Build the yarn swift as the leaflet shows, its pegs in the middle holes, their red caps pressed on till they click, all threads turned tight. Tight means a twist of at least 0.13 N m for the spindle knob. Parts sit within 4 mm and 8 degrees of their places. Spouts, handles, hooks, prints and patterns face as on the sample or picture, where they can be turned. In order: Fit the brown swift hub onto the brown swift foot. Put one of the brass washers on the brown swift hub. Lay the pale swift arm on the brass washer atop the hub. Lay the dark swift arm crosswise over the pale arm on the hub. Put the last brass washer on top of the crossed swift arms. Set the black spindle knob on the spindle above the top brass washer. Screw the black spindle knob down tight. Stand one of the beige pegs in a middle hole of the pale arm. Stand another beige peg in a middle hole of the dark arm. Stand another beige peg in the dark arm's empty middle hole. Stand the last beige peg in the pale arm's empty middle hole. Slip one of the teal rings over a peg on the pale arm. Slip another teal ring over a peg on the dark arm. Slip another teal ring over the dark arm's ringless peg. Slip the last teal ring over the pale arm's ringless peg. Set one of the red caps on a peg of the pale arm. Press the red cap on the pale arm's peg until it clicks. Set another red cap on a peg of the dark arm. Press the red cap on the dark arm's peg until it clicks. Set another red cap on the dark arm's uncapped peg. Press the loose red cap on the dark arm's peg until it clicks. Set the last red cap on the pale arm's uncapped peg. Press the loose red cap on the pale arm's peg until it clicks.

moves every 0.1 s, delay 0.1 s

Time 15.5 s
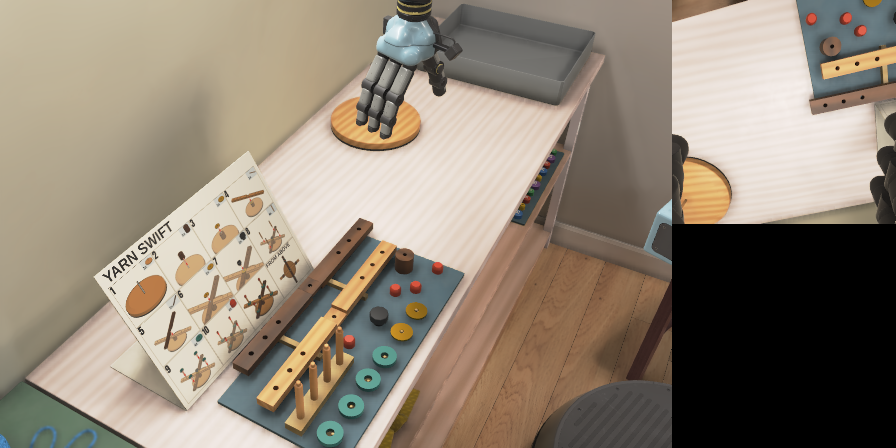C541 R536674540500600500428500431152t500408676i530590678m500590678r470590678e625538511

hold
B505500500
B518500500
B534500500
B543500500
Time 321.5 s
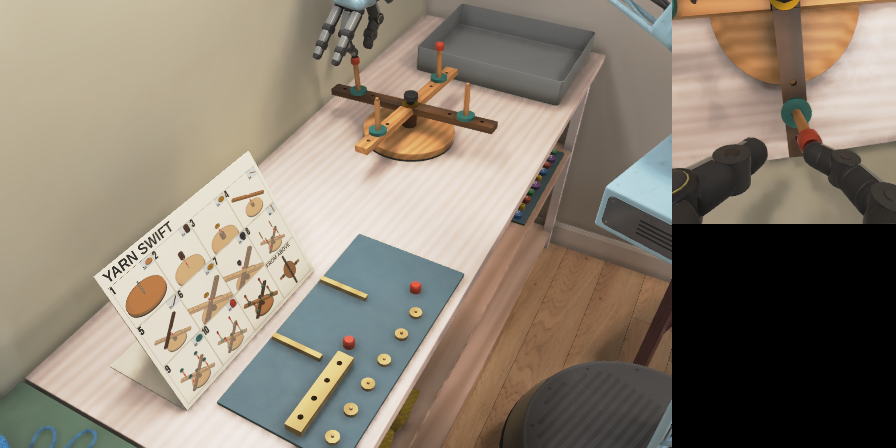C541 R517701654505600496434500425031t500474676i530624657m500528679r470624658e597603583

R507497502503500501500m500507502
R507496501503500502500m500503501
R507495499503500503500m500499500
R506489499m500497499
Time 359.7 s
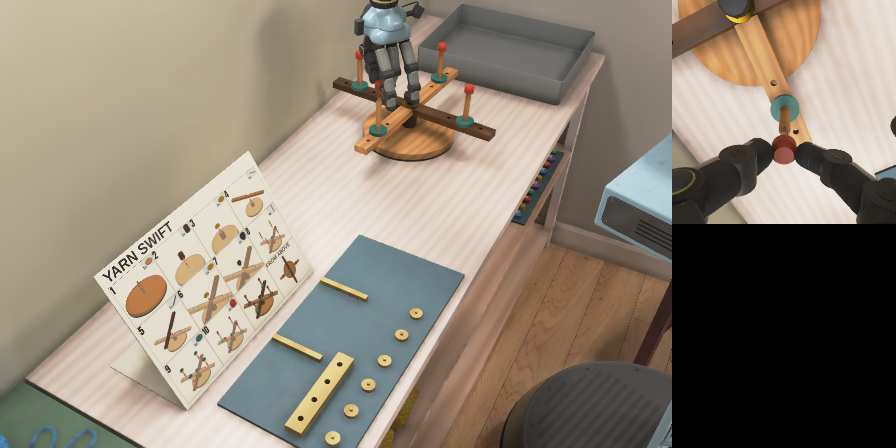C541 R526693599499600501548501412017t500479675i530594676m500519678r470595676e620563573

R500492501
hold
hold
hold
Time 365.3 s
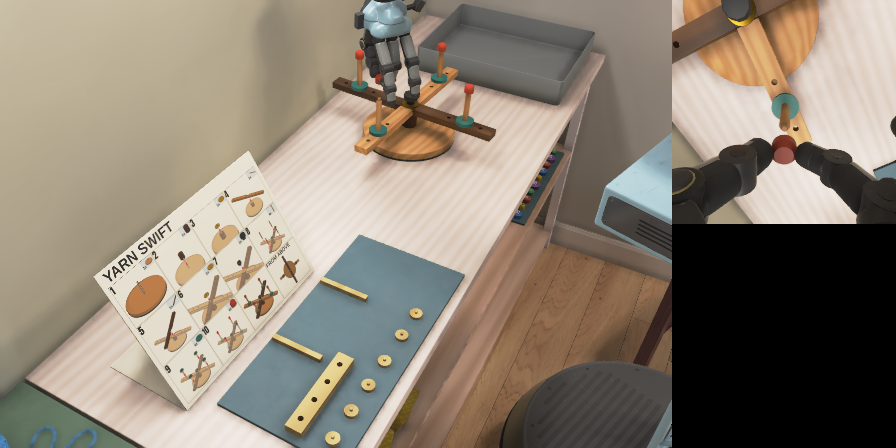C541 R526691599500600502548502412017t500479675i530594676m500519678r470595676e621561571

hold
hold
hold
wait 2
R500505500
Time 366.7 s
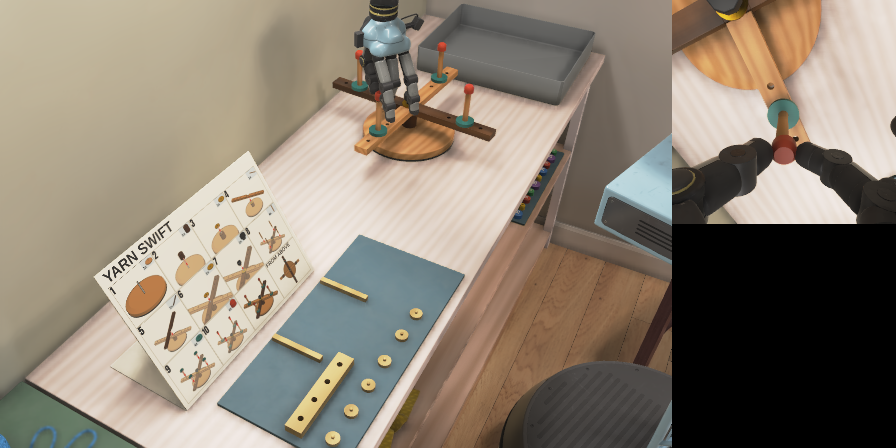C541 R526702598500600501547501412017t500479675i530594676m500519678r470595676e618566574

R500502502
R500500502
hold
R501500500
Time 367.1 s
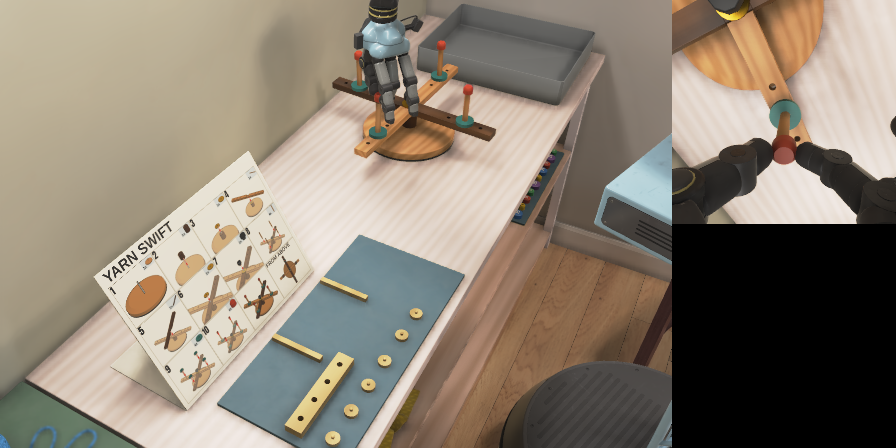C541 R526702599500600502548501412017t500479675i530594676m500519678r470595676e618567574

hold
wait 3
R500495500
R500488500
R500479500
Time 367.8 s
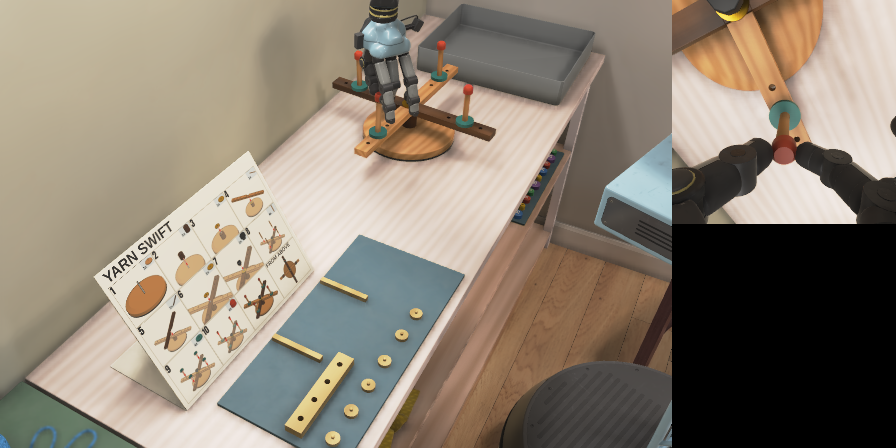C541 R526702599500600501548501412017t500479675i530594676m500519678r470595676e618567574

R500474500
R499477500
R500485500
R500493501
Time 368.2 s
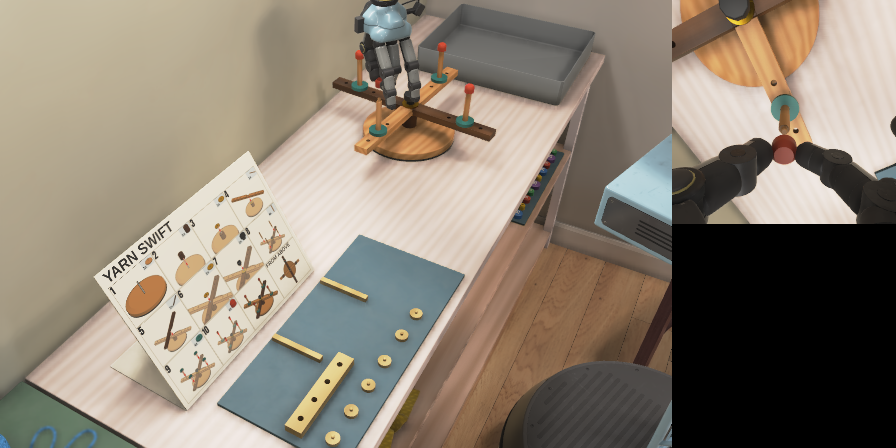C541 R526692599500600502548502412017t500479675i530594676m500519678r470595676e621562572

hold
hold
R500500500
hold
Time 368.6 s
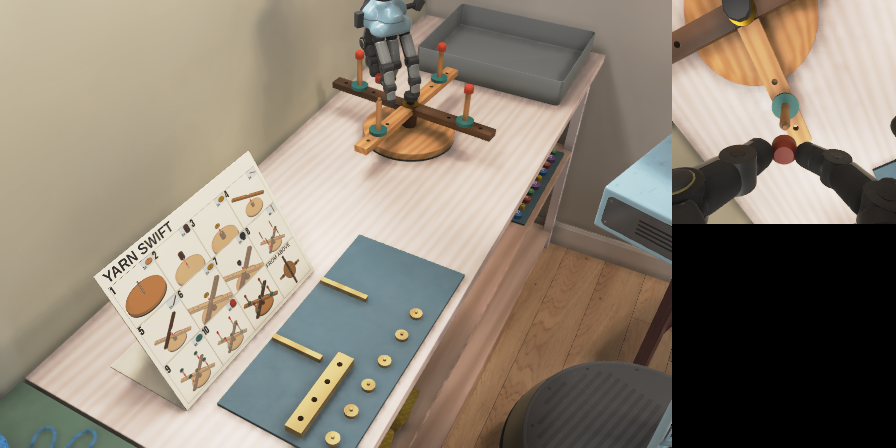C541 R526691599500600502547501412017t500479675i530594676m500519678r470595676e621562571

hold
hold
R500505500
R499511500
R498518499
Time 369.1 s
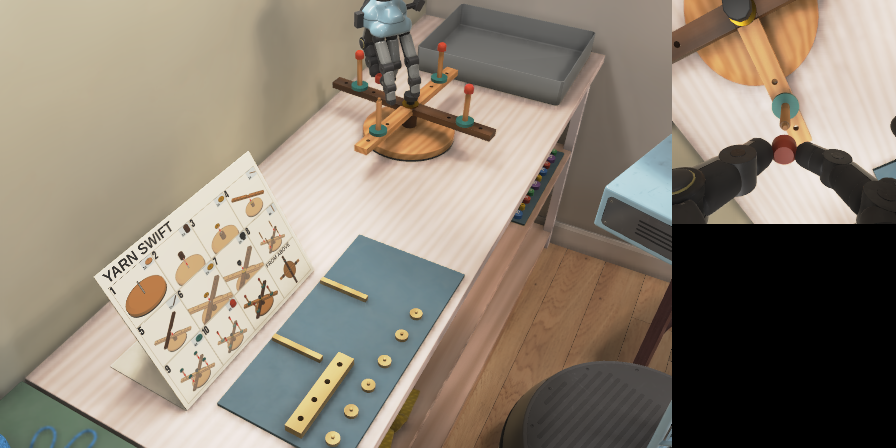C541 R526691599500600502547501412017t500479675i530594676m500519678r470595676e621562571

R498522499
R499519499
R500513500
R500508500
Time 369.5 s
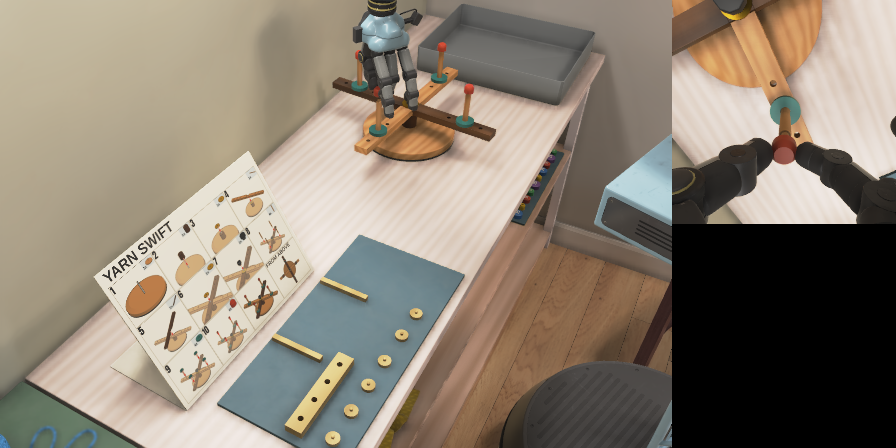C541 R525700599500600501548501412017t500479675i530594676m500519678r470595676e618566573

R500507500
R502505500
R503502501
hold
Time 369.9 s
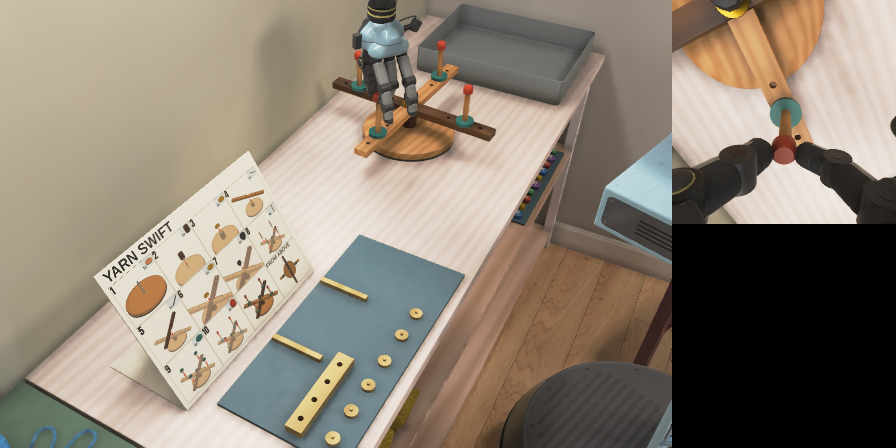C541 R525703599500600501548501412017t500479675i530594676m500519678r470595676e617567574

R501500500
hold
hold
hold
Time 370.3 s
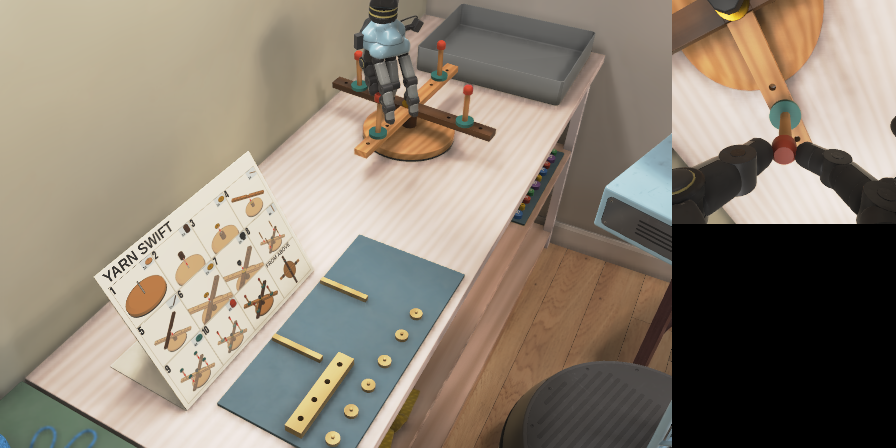C541 R526703599500600502547501412017t500479675i530594676m500519678r470595676e618567574

R500495500
R500488500
R500479500
R500474500
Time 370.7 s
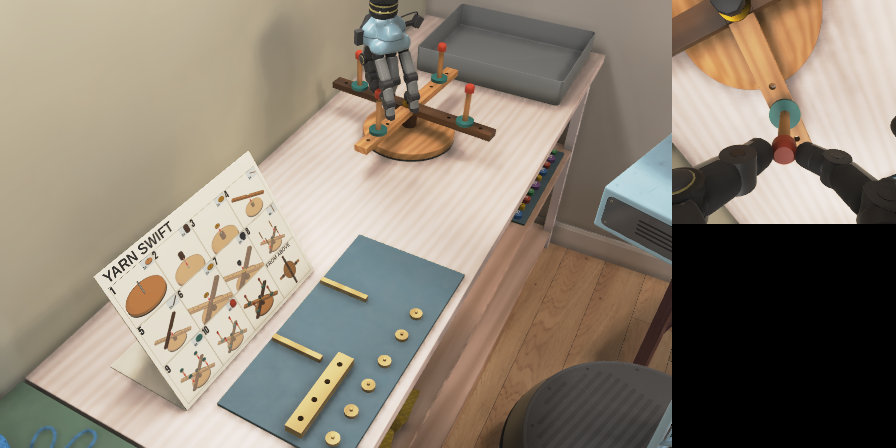C541 R526699599500600502548501412017t500479675i530594676m500519678r470595676e619566574

R500477500
R500484499
R500492500
hold
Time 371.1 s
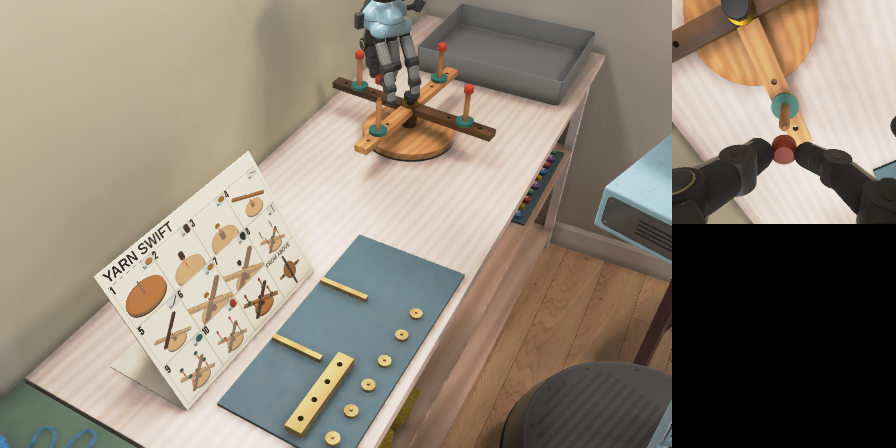C541 R526691599500600502548502412017t500479675i530594676m500519678r470595676e621562571

hold
hold
hold
hold
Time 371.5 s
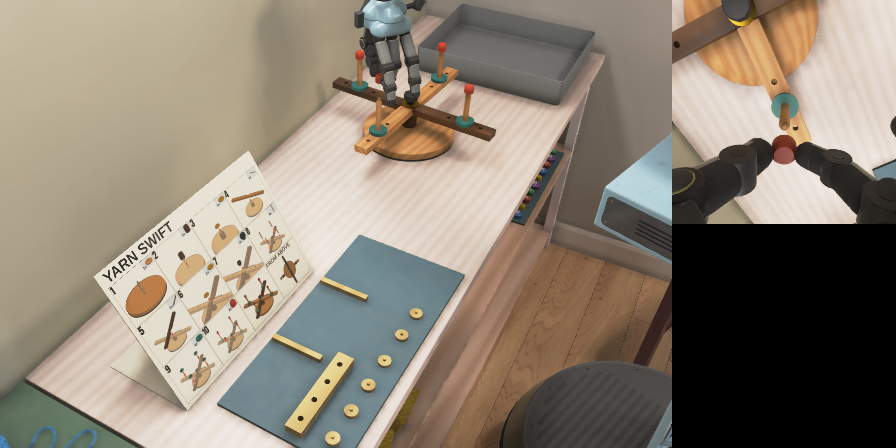C541 R526691599500600502548501412017t500479675i530594676m500519678r470595676e621561571

hold
R500506500
R499513500
R499518500
R499519500
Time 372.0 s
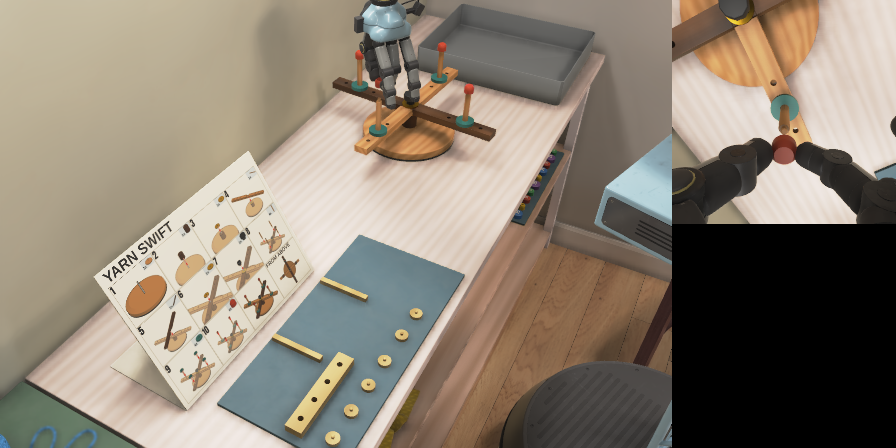C541 R526694599500600501547501412017t500479675i530594676m500519678r470595676e620563572

R500515499
R500511499
R500505500
hold
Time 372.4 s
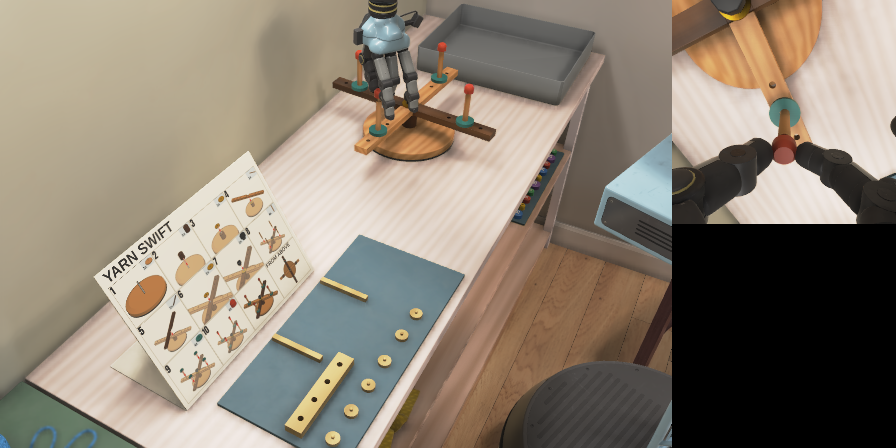C541 R526700598500600501548501412017t500479675i530594676m500519678r470595676e618566573

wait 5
R501501500
R501503500
R500504500
R500504500
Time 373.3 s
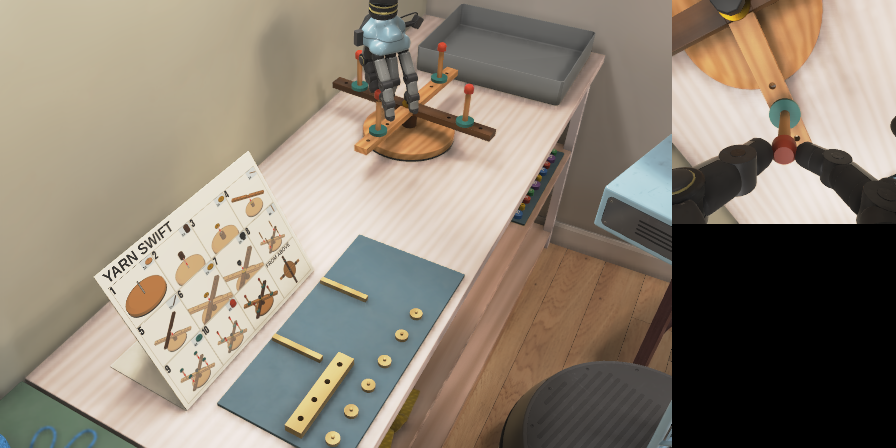C541 R526701599500600502547501412017t500479675i530594676m500519678r470595676e618566574

R500504500
R501503500
hold
hold
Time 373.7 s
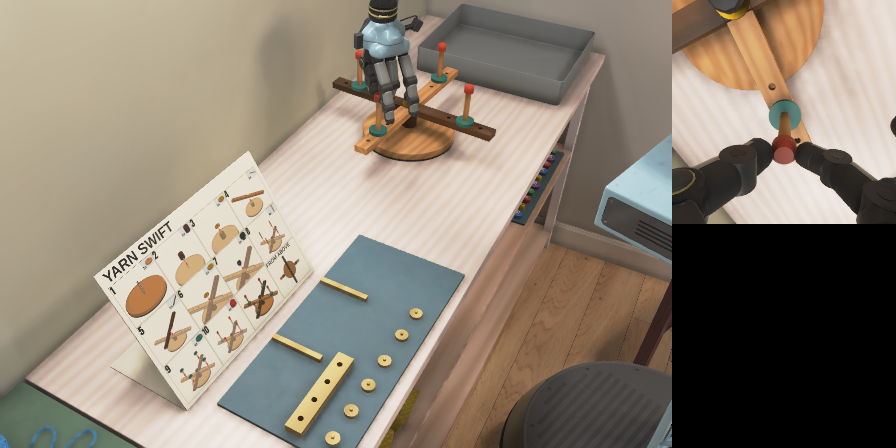C541 R526702599500600502547501412017t500479675i530594676m500519678r470595676e618567574

R500500500
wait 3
R500499499t500504499m500494498
Rt500499500m500499500
R500499500m500501500
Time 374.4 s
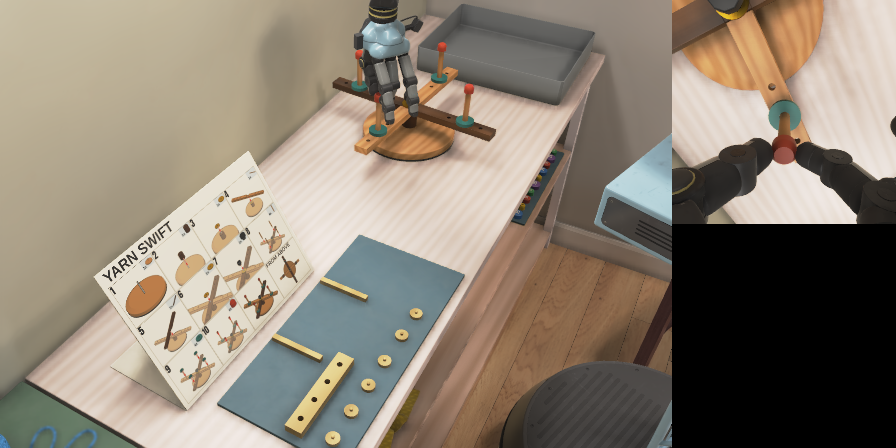C541 R526702599500600502548501412017t500479676i530594676m500519678r470595676e618567574

hold
Rt500499500m500501500
R500499500i500502499m500501500r500502499
R500494500499499500500t500497500i500504498m500503500r500504498
R500489501
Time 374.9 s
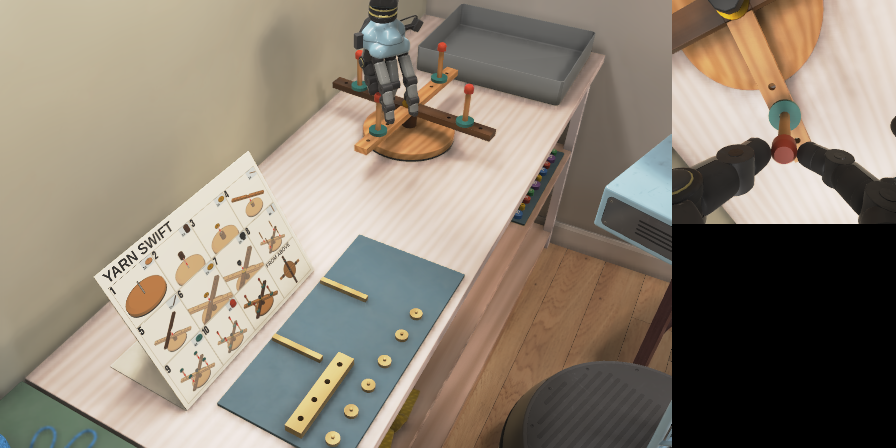C541 R526702599500600502548501412021t500477676i530594676m500521678r470595676e618567574

R498487505i500511495r500511494
R495489509i500514492r500516491
R494496512499500499500t500499500i500519488r500516490
R495503511i500517488r500515490
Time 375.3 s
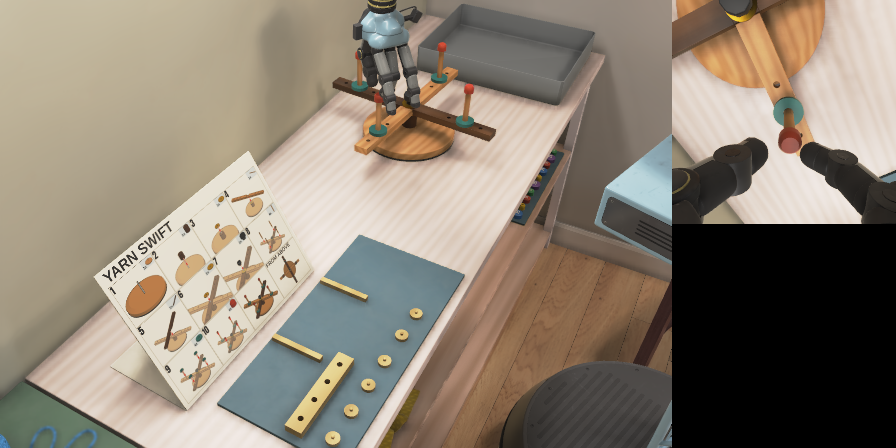C541 R525697601500600501548501412026t500474676i530604671m500524678r470606671e619566574

R495507505502500499500i500513491r500512491
R496509498504500498500i500508494r500509493
R497509494504500498500
R499510494503500498500m500501500
